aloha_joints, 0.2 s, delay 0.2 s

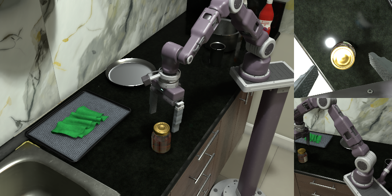R joints -24 41 12 82 -10 53 14, 552 207 136, 8 4 -100, 42 -91 0, 110. Camera 789 1023 883, -17 -77 -61, -98 21 0
[-0.418, 0.713, 0.205, 1.440, -0.182, 0.920, 0.238, 1.00]

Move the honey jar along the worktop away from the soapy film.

[-0.436, 0.851, 0.168, 1.494, -0.203, 0.729, 0.253, 0.78]
